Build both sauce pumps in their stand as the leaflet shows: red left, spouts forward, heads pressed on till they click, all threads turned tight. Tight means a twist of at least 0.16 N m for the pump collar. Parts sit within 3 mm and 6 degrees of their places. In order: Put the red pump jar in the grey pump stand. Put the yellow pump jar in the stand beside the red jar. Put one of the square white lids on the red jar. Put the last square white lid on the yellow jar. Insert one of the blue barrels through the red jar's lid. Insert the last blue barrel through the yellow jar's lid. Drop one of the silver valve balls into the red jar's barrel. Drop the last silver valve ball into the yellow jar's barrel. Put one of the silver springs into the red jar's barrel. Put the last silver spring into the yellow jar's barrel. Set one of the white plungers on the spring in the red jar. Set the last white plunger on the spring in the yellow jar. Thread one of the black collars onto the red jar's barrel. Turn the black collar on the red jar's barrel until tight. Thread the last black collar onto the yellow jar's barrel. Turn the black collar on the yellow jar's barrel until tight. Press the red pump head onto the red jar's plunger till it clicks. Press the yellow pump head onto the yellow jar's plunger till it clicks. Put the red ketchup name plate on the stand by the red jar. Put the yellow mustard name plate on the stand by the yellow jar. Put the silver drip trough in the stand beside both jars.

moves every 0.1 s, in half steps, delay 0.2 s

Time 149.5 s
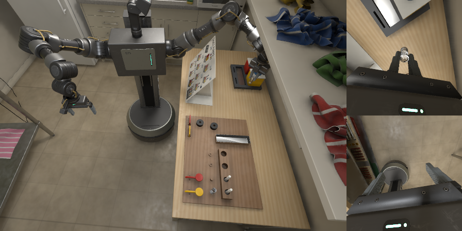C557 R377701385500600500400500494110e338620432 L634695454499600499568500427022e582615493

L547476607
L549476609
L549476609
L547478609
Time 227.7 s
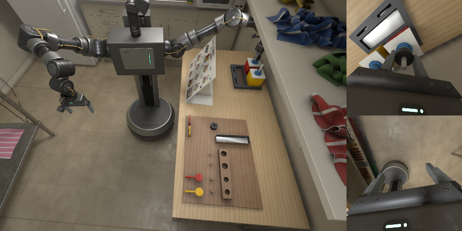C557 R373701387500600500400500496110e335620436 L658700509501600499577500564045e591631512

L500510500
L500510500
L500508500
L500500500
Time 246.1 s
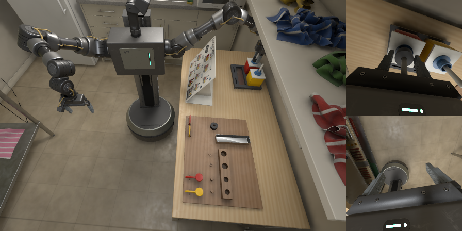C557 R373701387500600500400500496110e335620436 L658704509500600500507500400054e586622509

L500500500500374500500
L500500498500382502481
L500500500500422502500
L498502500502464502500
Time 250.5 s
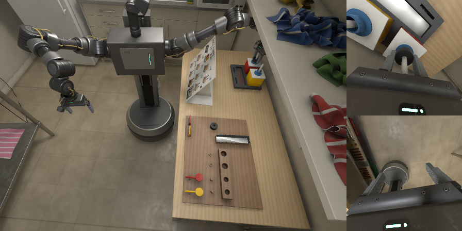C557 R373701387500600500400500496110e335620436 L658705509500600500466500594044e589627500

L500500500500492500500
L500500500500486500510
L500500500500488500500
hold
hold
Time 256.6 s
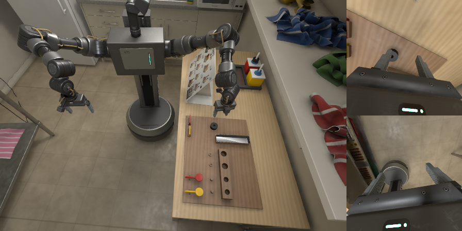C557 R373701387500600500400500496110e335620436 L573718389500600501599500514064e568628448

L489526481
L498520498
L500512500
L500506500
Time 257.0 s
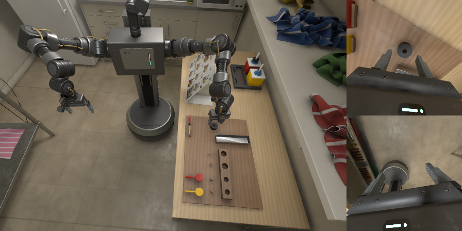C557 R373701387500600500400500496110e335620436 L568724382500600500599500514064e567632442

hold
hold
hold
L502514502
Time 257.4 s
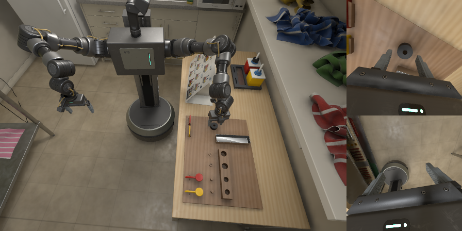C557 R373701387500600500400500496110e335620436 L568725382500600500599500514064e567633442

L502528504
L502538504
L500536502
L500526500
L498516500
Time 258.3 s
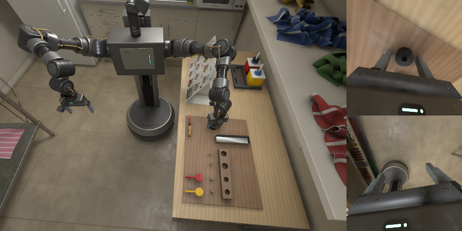C557 R373701387500600500400500496110e335620436 L568734383500600500599500514064e569637441

hold
hold
hold
hold
hold
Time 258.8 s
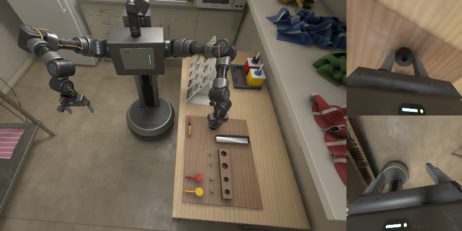C557 R373701387500600500400500496110e335620436 L568734383500600500599500514045e569637441

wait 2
L500494500
L502484502
L511458512
L521436525
L542432550
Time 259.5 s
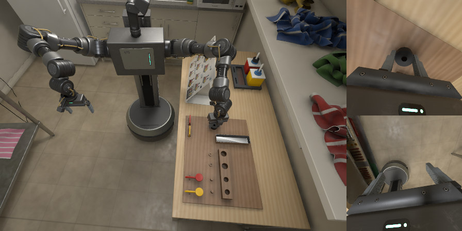C557 R373701387500600500400500496110e335620436 L569730383500600500599500514045e569635442

L564444573
L576456584
L578460586
L578460586
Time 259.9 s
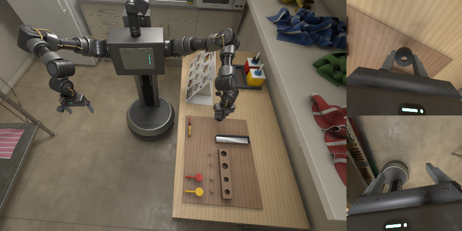C557 R373701387500600500400500496110e335620436 L577720393500600499599500514045e573630452

L576458586
L578458586
L578460588
L580460588e509476572
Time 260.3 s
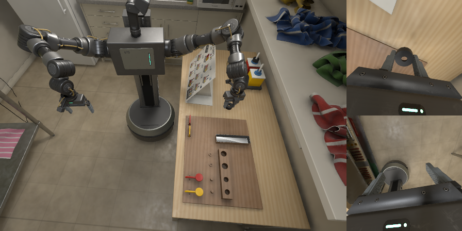C557 R373701387500600500400500496110e335620436 L592712409499600499599501514045e581627468

L578460586e501474564
L580458586e495474558
L578458588e490472551
L580458588e486470543
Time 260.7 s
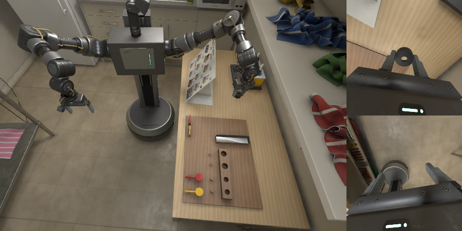C557 R374701387500600500400500496110e335620436 L608705426499600499599501514045e584623483

L580458588e488474535
L580458588
L580458586
L580458586
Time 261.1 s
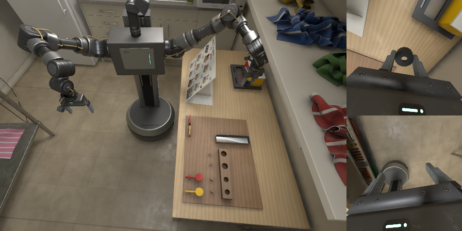C557 R373701387500600500400500496110e335620436 L623697443499600499599501514045e583619492

L578458586
L578458586
L578460584
L576462582
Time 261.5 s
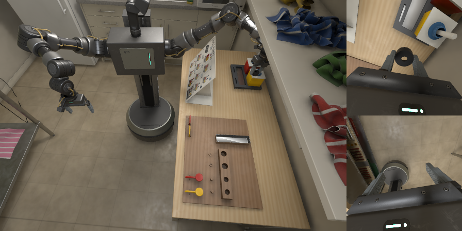C557 R373701387500600500400500496110e335620436 L638689460499600499599501514045e582617494

L570468575
L555490559
L538516540
L519532521
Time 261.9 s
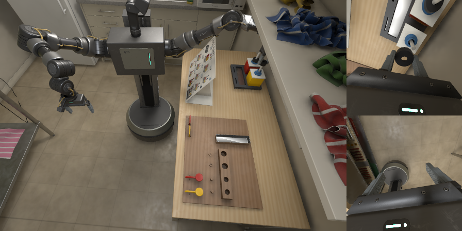C557 R374701387500600500400500496110e335620436 L652682475499600500599501514045e584620488

L508532508
L500524500
L498514500
hold
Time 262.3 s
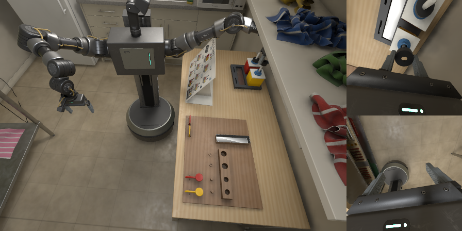C557 R374701387500600500400500496110e335620436 L656688479500600500599500514045e587625489

L500502500
L500502500
hold
hold
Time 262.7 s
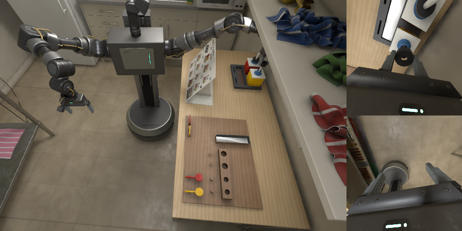C557 R373701387500600500400500496110e335620436 L656689479500600500599500514045e588625490

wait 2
L500502500
L500506500
L500510500
L498512500
L498512500
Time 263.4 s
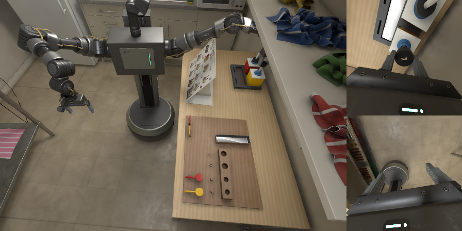C557 R373701387500600500400500496110e335620436 L656690479500600500599500514045e588626490

L500512500
L500512500
L500512500
L500510500
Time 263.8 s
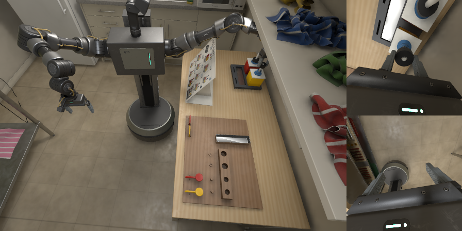C557 R373701387500600500400500496110e335620436 L656692479500600500599500514045e588626491

L500510500
L498512500
L498514500
L500512500
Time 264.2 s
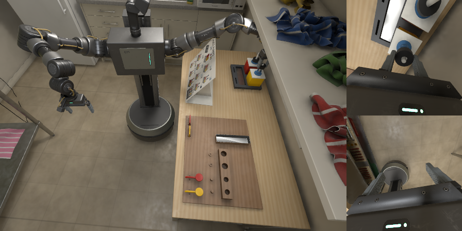C557 R373701387500600500400500496110e335620436 L656695479500600500599500514045e589627493

L500512500
L500512500
L500512500
L500510500
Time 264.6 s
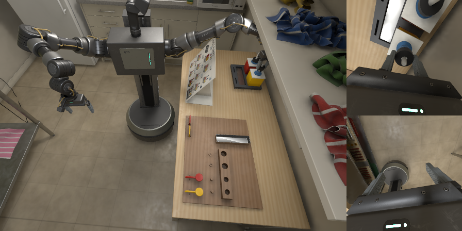C557 R374701387500600500400500496110e335620436 L656697479500600500599500514045e590628493

L500510500
hold
hold
hold
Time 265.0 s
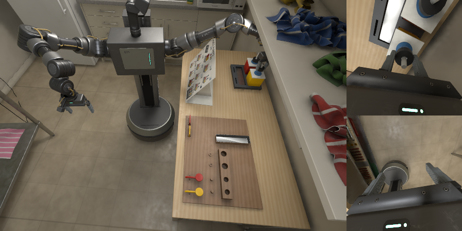C557 R374701387500600500400500496110e335620436 L656699479500600500599500514045e590629494

hold
L500502500
L500506500
L498510500
L498510500
L500510502
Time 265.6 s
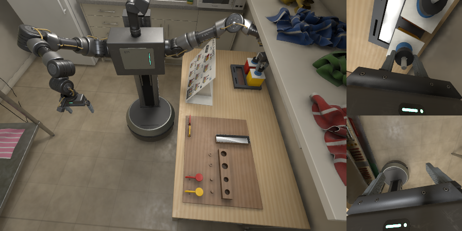C557 R373701387500600500400500496110e335620436 L656700479500600500599500514045e591629495

L500510502
L500510500
L500510500
L500500500
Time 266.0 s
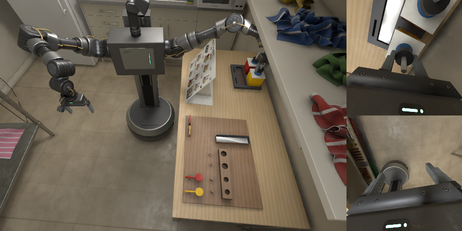C557 R373701387500600500400500496110e335620436 L656702479500600500599500514045e591630496

hold
hold
hold
hold
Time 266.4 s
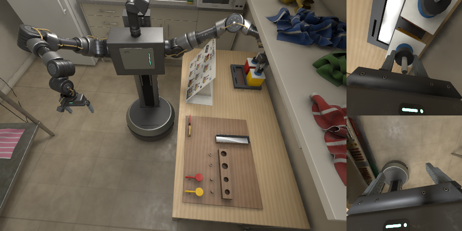C557 R373701387500600500400500496110e335620436 L655703479500600500599500514045e591630496

hold
L500500500500548500500
L500500500500596500500
L498500502500626500500
L498500502500628498500
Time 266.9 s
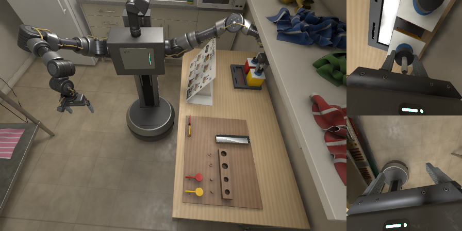C557 R374701387500600500400500496110e335620436 L656703479500600500599500485045e590628496

L500500502500628500500
L500500502500628500500
L500500502500630500500
L498500500500630500500
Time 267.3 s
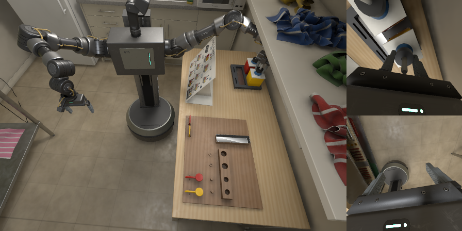C557 R373701387500600500400500496110e335620436 L656703479500600500553500415045e587624496

L500500500500630500500
L500500500500630500500
L500500502500630500500
L500500502500628500500
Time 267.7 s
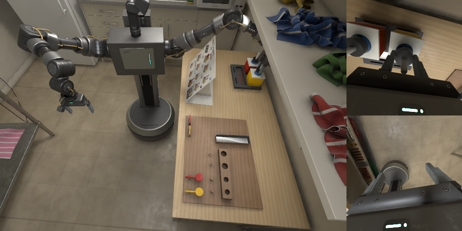C557 R373701387500600500400500496110e335620436 L656703479500600500468500405045e585621494

L500500502500630500500
L500500500500630500500
L500500500500630500500
L500500500500630500500
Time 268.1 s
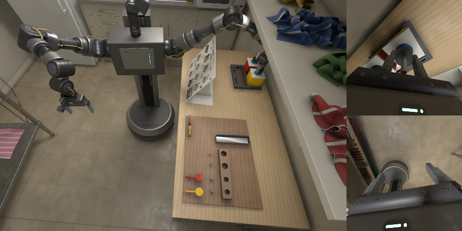C557 R373701387500600500400500496110e335620436 L656703479500600500412500453045e584620492

L500500500500630500500
L500500500500630500500
L500500500500632500500
L500500500500630500500
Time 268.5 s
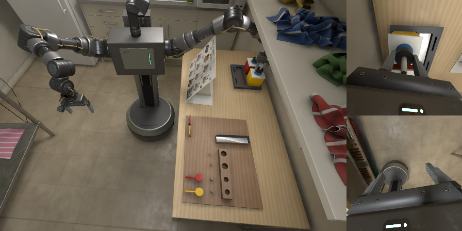C557 R374701387500600500400500496110e335620436 L656703479500600500412500547045e584621487

L500500500500630500500
L500500500500630500500
L500500500500628500500
L500500500500622500510
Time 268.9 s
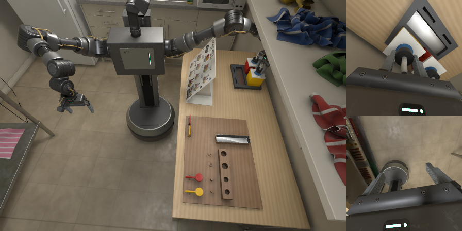C557 R374701387500600500400500496110e335620436 L656703479500600500469500595045e585623485

L500500500500580500500
L500500500500536500500
hold
hold
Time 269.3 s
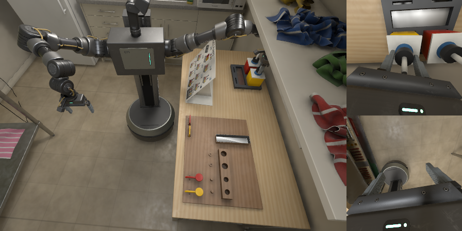C557 R374701387500600500400500496110e335620436 L656703479500600500536500593054e588627484

hold
L500500500500454500500
L500500500500408500500
L498498500500378500500
L498498500500376500500
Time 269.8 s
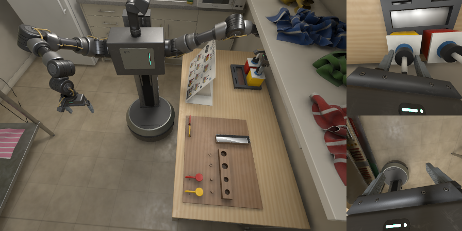C557 R374701387500600500400500496110e335620436 L656703479500600500529500596055e588627484

L498498500500378500500
L500500500500376500500
L500500502500378500500
L500500500500378500500
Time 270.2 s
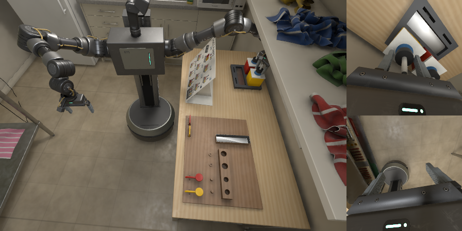C557 R373701387500600500400500496110e335620436 L656703479500600500450500587055e585623486

L500498500500378500500
L498498500500376500500
L500500500502376500500
L500500500502378500500
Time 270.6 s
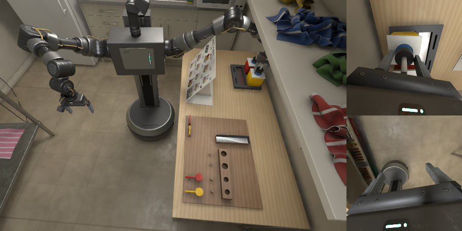C557 R373701387500600500400500496110e335620436 L656703479500600499403500523055e584621489

L500500500500378500500
L500500500500378500500
L500500502500378500500
L500500500500378500500
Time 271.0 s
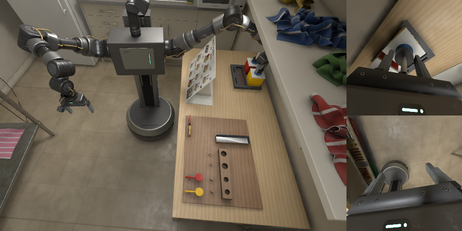C557 R374701387500600500400500496110e335620436 L656703479500600500417500444055e584620492

L500500500500378500500
L500500500500378500500
L500500500502378500500
L500498500502378500500
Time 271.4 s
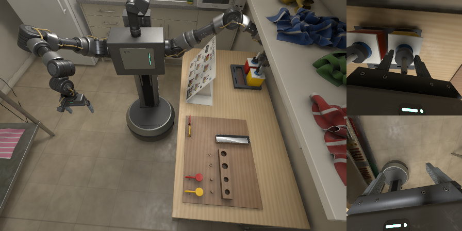C557 R373701387500600500400500496110e335620436 L656703479500600499485499401055e586621495

L498500500500378502500
L500500500500378500500
L500500502500378500500
L500500502500386500484
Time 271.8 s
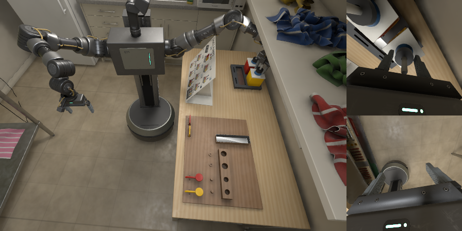C557 R373701387500600500400500496110e335620436 L656703479500600500563500422055e588624496

L498500500500422500500
hold
hold
hold
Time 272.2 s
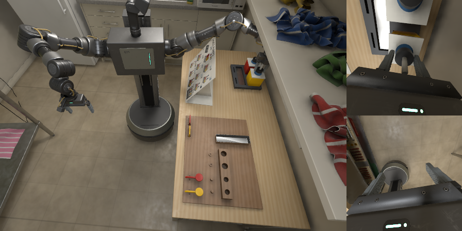C557 R374701387500600500400500496110e335620436 L656703479501600500599499486045e590628498

hold
L500500500500550500490
L500500500500598500500
L500500500500628500500
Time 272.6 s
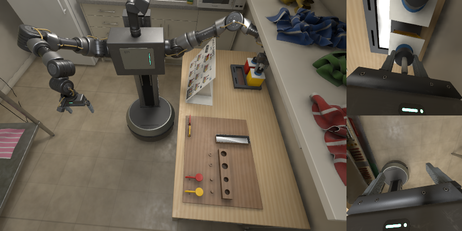C557 R374701387500600500400500496110e335620436 L656703479500600500599500484044e590628497

L500500500500632500500
L500500500500632500500
L500500500500634500500
L500500500500632500500
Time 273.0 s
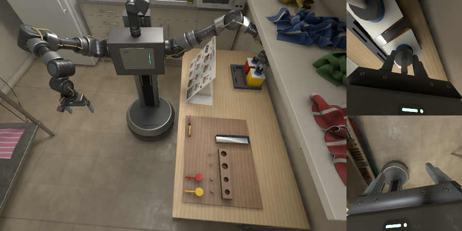C557 R373701387500600500400500496110e335620436 L656704479500600500545500411044e587624496

L500500500500634498500
L500500500500632498500
L500500500500632498500
L500500500500632500500
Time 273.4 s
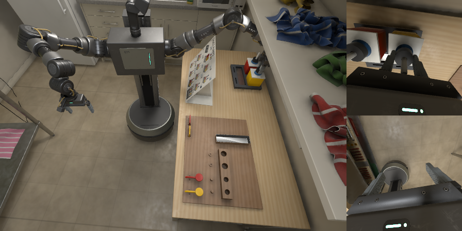C557 R373701387500600500400500496110e335620436 L656704479500600500459500409044e585621494

L500500500500630500500
L500500500500632500500
L500500500500632500500
L500500500500634500500
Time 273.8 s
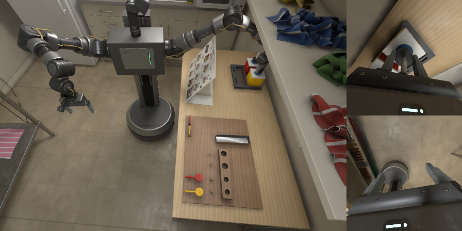C557 R373701387500600500400500496110e335620436 L656704479500600500404500473044e584620490

L500500500500634500500
L500500500500632500500
L500500500500630500500
L500500500500632500500
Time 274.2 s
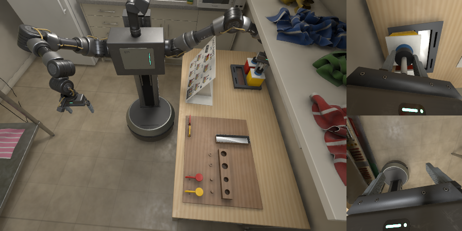C557 R373701387500600500400500496110e335620436 L656704479500600500419500559044e584622487

L500500500500632500500
L500500500500632500500
L500500500500624500510
L500500500500584500500
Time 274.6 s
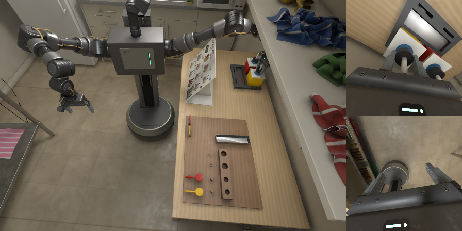C557 R374701387500600500400500496110e335620436 L656704479500600500493500600044e586625484

L500500500500536500500
hold
hold
hold
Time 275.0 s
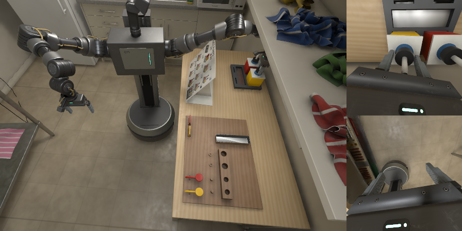C557 R374701387500600500400500496110e335620436 L656704479500600500531500595054e587627483

L500500500500454500500
L500500500498408500500
L500498500498382500500
L498498500500378500500
L498498500500380500500
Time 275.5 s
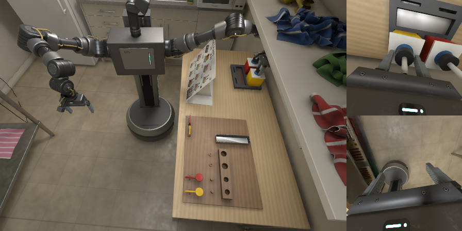C557 R374701387500600500400500496110e335620436 L656704479500600500504500600054e587626484

L500500500500378500500
L500500500500378500500
L500498502500378500500
L500498500500378500500
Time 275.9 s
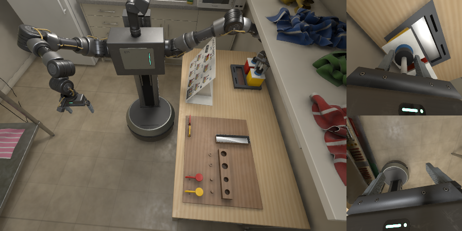C557 R373701387500600500400500496110e335620436 L656704479500600500430500571054e585622486

L500498500500380500500
L500500500500380500500
L500500500500380500500
L500500500502378500500
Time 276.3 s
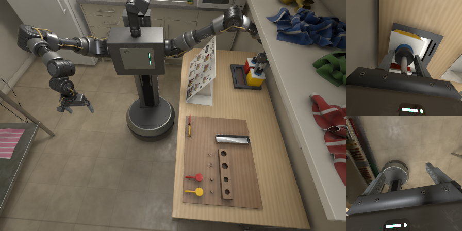C557 R373701387500600500400500496110e335620436 L656704479500600500400500497054e584621490

L500500500502378500500
L498500500500380500500
L500500500500380500500
L500500500500380500500
